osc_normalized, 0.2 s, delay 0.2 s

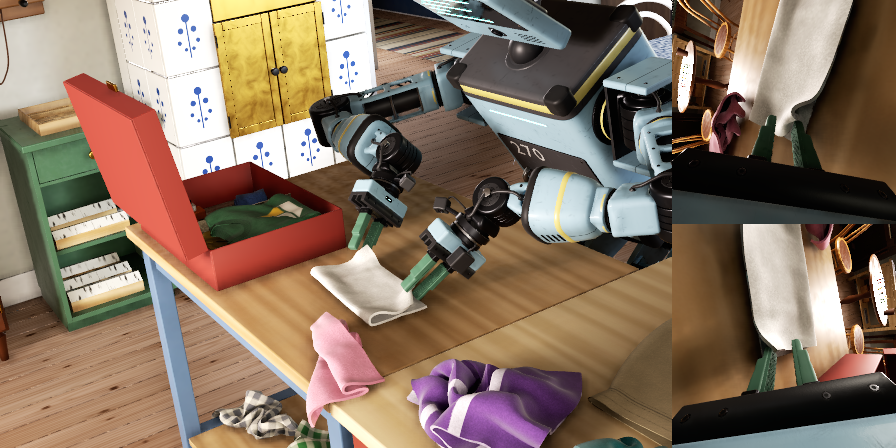R 549 -43 36, 70 30 -65, 68 0 73, 22. L 572 173 35, 69 -31 -65, -68 1 -73, 22. Base. Camera 1390 1459 791, -43 -82 -38, -86 51 -11

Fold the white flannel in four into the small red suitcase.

[-0.057, -0.003, 0.040, 0.000, 0.000, 0.000, 0.60, -0.062, 0.008, 0.036, 0.000, 0.000, 0.000, 0.61, 0.000, 0.000, 0.000]
